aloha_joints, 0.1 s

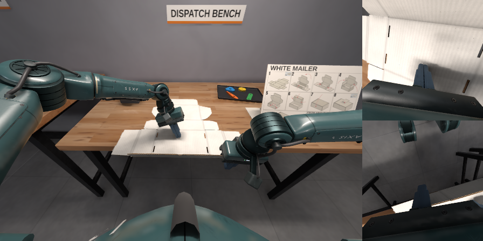R joints 107 53 -113 138 -99 68 -94, 333 -154 817, 17 12 -98, 1 99 13, 0. L joints 102 18 -120 77 -48 61 41, 492 24 796, -18 -34 -92, -1 94 -35, 0. Torso joints 262. Base. Head 1 40. Camera 111 3 1200, 77 2 -64, 2 -100 0
[1.785, 0.310, -2.086, 1.342, -0.832, 1.060, 0.709, 0.00, 1.871, 0.933, -1.968, 2.411, -1.724, 1.193, -1.633, 0.00, 0.262, 0.000, 0.000, 0.000, 0.022, 0.700]

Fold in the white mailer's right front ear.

[1.751, 0.292, -2.095, 1.323, -0.839, 1.046, 0.694, 0.05, 1.867, 0.932, -1.968, 2.393, -1.721, 1.190, -1.650, 0.00, 0.261, 0.000, 0.000, 0.000, 0.020, 0.699]
